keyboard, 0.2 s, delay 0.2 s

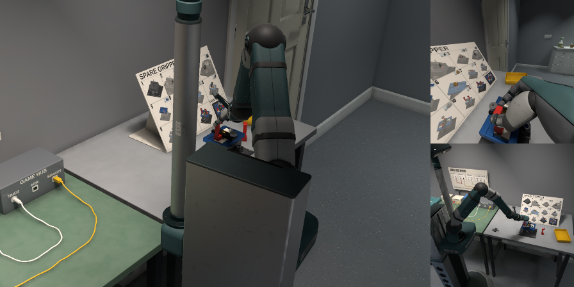R 67 867 1711, -55 74 39, 57 -1 82, 11, tips 16 28 125, 15 63 125, 7 45 62. Base. Camera 1017, 3 49 87, 100 -6 0

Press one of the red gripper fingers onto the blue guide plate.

> r1 z7 thumb -1 -5 0 index 0 5 0
